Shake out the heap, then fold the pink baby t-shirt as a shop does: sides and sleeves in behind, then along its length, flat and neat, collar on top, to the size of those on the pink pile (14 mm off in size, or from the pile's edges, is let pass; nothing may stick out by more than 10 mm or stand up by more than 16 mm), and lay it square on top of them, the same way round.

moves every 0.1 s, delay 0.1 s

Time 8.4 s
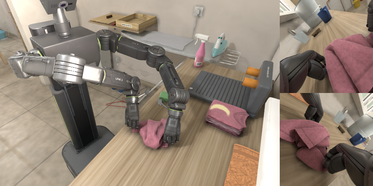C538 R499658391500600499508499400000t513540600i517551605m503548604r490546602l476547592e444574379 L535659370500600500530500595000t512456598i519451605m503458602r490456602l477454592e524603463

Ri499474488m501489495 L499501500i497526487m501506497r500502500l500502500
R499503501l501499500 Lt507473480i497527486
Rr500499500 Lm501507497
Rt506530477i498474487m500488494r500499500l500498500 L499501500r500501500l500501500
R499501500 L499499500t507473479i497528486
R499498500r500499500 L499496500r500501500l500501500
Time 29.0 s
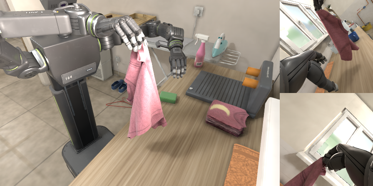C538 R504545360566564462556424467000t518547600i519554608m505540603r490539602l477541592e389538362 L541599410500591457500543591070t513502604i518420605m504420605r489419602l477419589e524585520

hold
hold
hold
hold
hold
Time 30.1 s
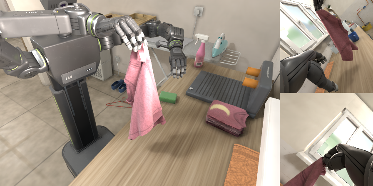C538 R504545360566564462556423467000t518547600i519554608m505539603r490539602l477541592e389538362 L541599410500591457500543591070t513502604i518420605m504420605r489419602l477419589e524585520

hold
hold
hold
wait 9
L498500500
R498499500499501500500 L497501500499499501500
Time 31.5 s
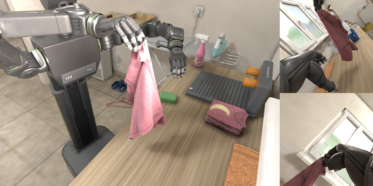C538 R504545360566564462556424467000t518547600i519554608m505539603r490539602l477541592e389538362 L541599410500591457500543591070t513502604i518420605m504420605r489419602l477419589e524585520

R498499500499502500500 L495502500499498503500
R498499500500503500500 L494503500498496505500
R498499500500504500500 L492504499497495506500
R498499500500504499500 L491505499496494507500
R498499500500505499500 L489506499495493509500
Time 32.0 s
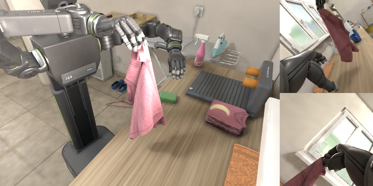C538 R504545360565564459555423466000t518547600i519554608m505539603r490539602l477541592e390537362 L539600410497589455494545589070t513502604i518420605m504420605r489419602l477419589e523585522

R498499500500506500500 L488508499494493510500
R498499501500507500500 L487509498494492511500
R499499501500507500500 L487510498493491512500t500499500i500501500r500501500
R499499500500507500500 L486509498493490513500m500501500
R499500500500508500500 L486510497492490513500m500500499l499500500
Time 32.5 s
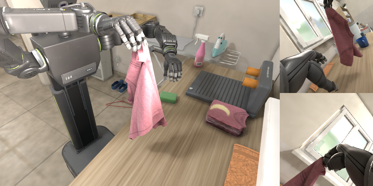C538 R504545360561564454551423461000t518547600i519554608m505539603r490539602l477541592e392536364 L535604409490584447477550583069t513501605i518420605m504420605r489420602l477419589e522587525

R498500500500508500500 L485511497492490513500m500501500
R498500500500508500500e509494510 L485511497492489514500t500499500i500501500
R499499500500508500500 L484511497492489514500l500499500
R499499500500508500500 L484511496491490514500r500501500
R499499500500508500500 L485511495491490514500
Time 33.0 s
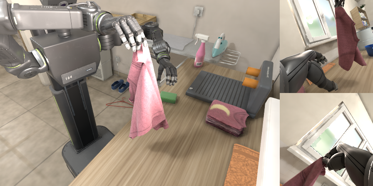C538 R504545360555564447547424456000t518547600i519554608m505539602r490539602l477541592e396534368 L529608408484575436455552572066t513500605i518421605m504421605r489420602l477420590e521589527

R498499500500508500500 L486510494491490513500m500501500
R498499500499508499500e509495511 L487509494491490512500
R498499500499507499500e508493514 L488509494491490511500l500501500
R499499501500507500500 L489508494491490511500
R499499501500507500500e508492515 L489508493490490511500t500499500i500501500
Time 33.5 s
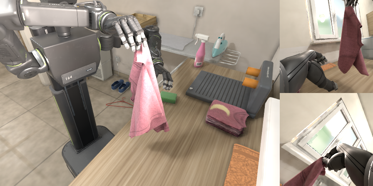C538 R504545359550564441541423451000t518547600i519554608m505538602r490539602l477541592e399532372 L524613405481563425436551558066t513500605i518421605m504421605r489421602l477421590e521595527

R498499500500507500500 L489509492490489511500l501501501
R498499500500507500500 L488510491489488511500r500501500l500500501
R498500500500508500500 L487510491488487511500l500501501
R498499500500508500500 L486510490486487511500t500499500i500501500l500501500
R499499500500508500500e511497513 L486510490486486512500t499500500m500501500l500499500e503529477
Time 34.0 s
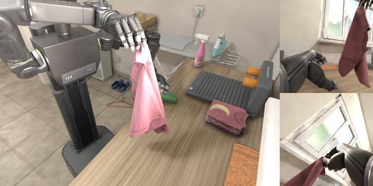C538 R504545359543564437536423447000t518547600i519554608m505538602r490539602l477541592e402529377 L520616401486548413420547539064t513499605i518422605m504422605r489422602l477422591e522603522

R499499500500508500500e511495516 L486510490485486512500t499500500m499500500l500499500
R499499500500508500500 L486510490485485511500t500500499m500501500
R498499500500508499500e511495518 L486511490486485511500t500499500r500501500
R499500500500508499500 L486511489486486511500
R498499500500508500500e510496518 L486510489486486510500m500501500
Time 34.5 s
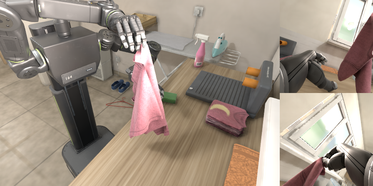C538 R504545359536564432530423443000t518547600i519554608m505538602r490539602l477541592e406528383 L516620397499528404408538512063t512498604i518423605m503422605r489422602l477422591e522616512

R498498500500507500500 L486509490487487510500e483546470
R498499500500507500500 L486508491488487509500e478548472
R498499500500506500500e509500512 L488508492489488508500e473548476
R499499500499506500500 L489508493490489507500e472543478
R499499500499505499500e507499513 L491507494491491506500e473536482
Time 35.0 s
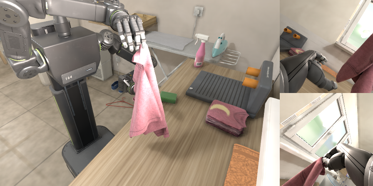C538 R504546359529564429525424440000t518547600i519554608m505538602r490539602l477541592e410526389 L512624392514511402404525490062t512498605i518423605m503423605r489423602l477422591e516634500

R498499501500504499500 L492505495492492505500e476529485
R498499501 L494503496494494504500e480522489
R498499500500502500500 L495502497496496503500e484517492
L497501498e490511496
Re502500504
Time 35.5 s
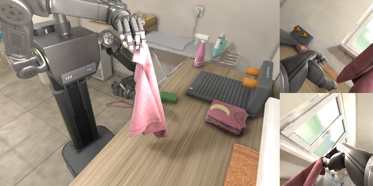C538 R504545359526564428522423440000t518547600i519554608m505538602r490539602l477541592e412526392 L510626391522504403404518479062t512498605i518423605m503423605r489423602l477422591e507646494

hold
R498499501
hold
hold
hold
hold
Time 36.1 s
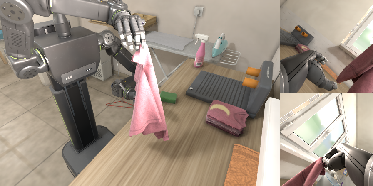C538 R504545359526564428521423440000t518547600i519554608m505538602r490539602l477541592e412526393 L510626390522503403404517478062t512498605i518423605m503423605r489423602l477422591e505648494

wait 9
Li500501500l499500500
L499499498r500501500l499500500
L499499494l500501500e494506495
L500499489t500495500i500503500m500501499e488511490
L500499484500499500500t500498500i500501500m500502500r500502500e483515485
L501498478t500493500i500504500m500502500e480516480
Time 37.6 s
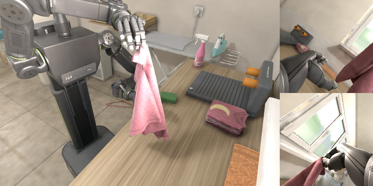C538 R504545359526564428521423440000t518547600i519554608m505538602r490539602l477541592e412526393 L510626388522503403404517478059t512496605i518425605m503424605r489423602l477426592e504649493

L501498474t500499500i500501500m500502500r500502500l500498500e478515475
L502499471500499500500t500501500e477514472
L502499469t500501500m500502500r500502500l500499500e477512469
L502499467500499500500
L502499467500499500500t500499500i500501500m500502500r500502500l500501500
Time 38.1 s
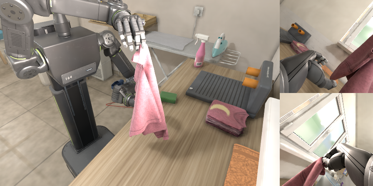C538 R504545359526564428521423440000t518547600i519554608m505538602r490539602l477541592e412526393 L511625377524503403404517477055t512494605i517427605m503427605r490426602l477424591e495655483

L502499468t500495500i500503500
L502498470500499499500t500499500i500502500l500501500
L502498473t500495500i500503500m500502500
L502498477500499500500t500501500i501500500m500501500r500501500l499497499
L501499482500499500500i500499500l499497499
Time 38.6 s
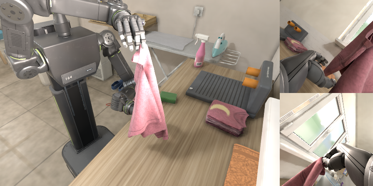C538 R504545358526564428521423440000t518547600i519554608m505538602r490539602l477541592e412526393 L513625364525503403405518476049t512491605i517430605m504429605r490428602l478429593e491655470

L500499488i500499500
hold
L499499498
hold
hold
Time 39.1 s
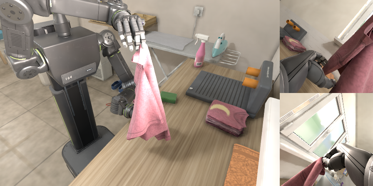C538 R504545358526564428521423440000t518547600i519554608m505538602r490539602l477541592e412526393 L513625360526503403405518475051t512492605i518429605m504429605r490428602l478429593e490654465

hold
hold
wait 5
L500499500t500498500i500503500m500502500r500502500l499498499
Lt501488499i500507500m500503500r500506500l499504499
L501498499t502471494i500515498m500508499
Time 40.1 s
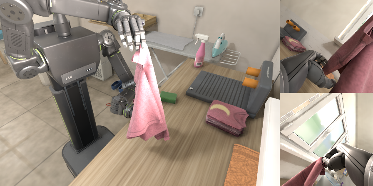C538 R504545358526564428521423440000t518547600i519554608m505538602r490539602l477541592e412526393 L513625360526503403405517475050t512492605i518429605m504429605r490429602l478429593e490654465

L502498499t504457483i499524494m500514497r500506500l500505499
L502499498t505460480i499525493m500516496r500508500l500506499
L502499499t503476487i500518494m500514497r500510500l500509500
Lt501491497i500513496m500508499r500510500l500509500
Lt500499501i500512497m500504501r500508500l500508500
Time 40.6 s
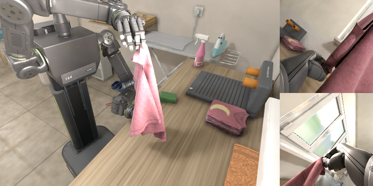C538 R504545358526564428521423440000t518547600i519554608m505538602r490539602l477541592e412526393 L514625359526503403405517475000t515454595i517446603m504447602r490440603l477439592e490654465

L499499500t499504503i499510498m500501501r500506500l500506500
Lt499507505i499508499m500500502r500505500l500505500
Lt498509505i500506499r500504500l500504500
Lt499509505i500504499r500503500l500503500
Lt500498500i500507498m500503499r500503500l500503500
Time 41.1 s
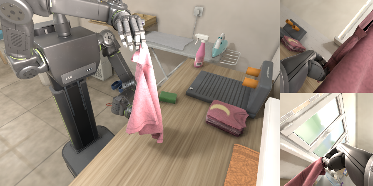C538 R504545358526564428521423440000t518547600i519554608m505538602r490539602l477541592e412526393 L514625359526503403405517475000t514461600i517449605m503449604r490450603l477449592e490654465

Lt501488495i499509497m500505498
Lt503476487i499514494m500508497
Lt505469478i499520490m501510496r500501499l500501500
L500499500t506469478i500521490r500502500l500502500
Lt506470478i499523489m501509496r500502500e504497499
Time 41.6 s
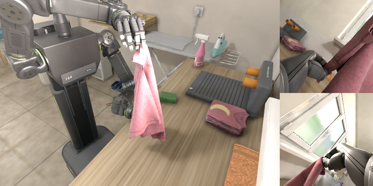C538 R504545358526564428521423440000t518547600i519554608m505538602r490539602l477541592e412526393 L514625359526503403405517475000t513461601i517451604m503453603r490454602l477452592e490654465

Lm500510495r500502500l500502500
Lt505470477i499524488r500502500l500502500
Lt505469477i498525488m500510496r500502500l500502500
Li498525487m501509496
Li498526487r500502500l500502500
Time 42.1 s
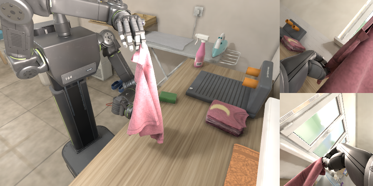C538 R504545358526564428521423440000t518547600i519554608m505538602r490539602l477541592e412526393 L515625358526503403405517475000t514459601i518451605m503456603r490457602l476455592e491653465

Lt505469476m500509495
hold
Li498527486m500510495
Lt505469477r500501500l500501500
Lt505469476m502506497
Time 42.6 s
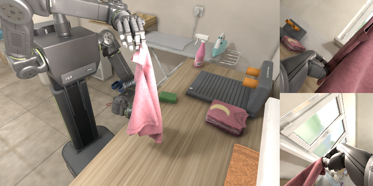C538 R504545358526564428521423440000t518547600i519554608m505537602r490539602l477541592e412526393 L515625358526503403405517475000t514458600i518451606m502460602r490459602l476457592e491653465

hold
Li498529486r500501500
Lm502507496
Li498529485l501501500
Lt505468475m500508495
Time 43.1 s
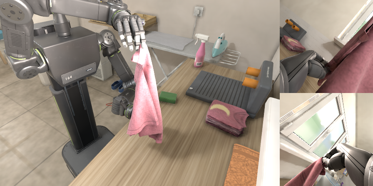C538 R504545358526564428521423440000t518547600i519554608m505537602r490539602l477541592e412526393 L515625358526503403405517475000t515458601i518451606m504459603r490460602l476458592e491653465

Lm498508495
hold
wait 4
R498499500 L500498502501501500500
R497500499501499500500 L501497504502502499500
R495500497501498500500 L505494507504503498500
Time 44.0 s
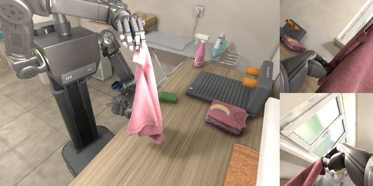C538 R504545358526564428521423440000t518547600i519554608m505537602r490539602l477541592e412526393 L515625359526503403405517475000t517458601i519451606m506459603r490460602l477459592e491653465

R493501496501497501500 L508491509506504497500
R491501494502497501500 L510488512508506496500
R490501493502496501500 L512486515510507495500
R489501491503495501500 L514483517512508495500
R489502490503494501500 L516481519513509494500
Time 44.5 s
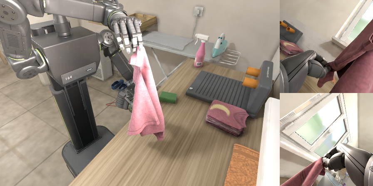C538 R502546356528566430524425439000t518547600i519554608m505537602r490539602l477541592e408525390 L518622362520511403404523483000t517458601i519451606m506459603r490460602l477459592e498651470

R488503489503494501500 L517480520514510493500e538472526
R487503488504494501500 L518478520515510493500e539467528
R487503488504494502500 L518478520516510492500e538463528
R486503488504494502500 L518477521516510492500e534461527
R487504488504494502500 L516476520515510492500e531460526
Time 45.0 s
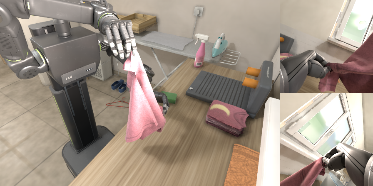C538 R498548352532569436531428438000t518547600i519554608m505537602r490539602l477541592e400525384 L525615370509529405406533501000t517458601i519451606m506459603r490460602l477459592e512640480

R488505489504494502500 L515476520515509492500
R489505490503494502500 L514476518514508492500
R490505491503494502500 L513477517514506492500
R491505492503495502500e488508481 L511476515513505492500
R491506493504495502500e489510480 L510476514513504491500
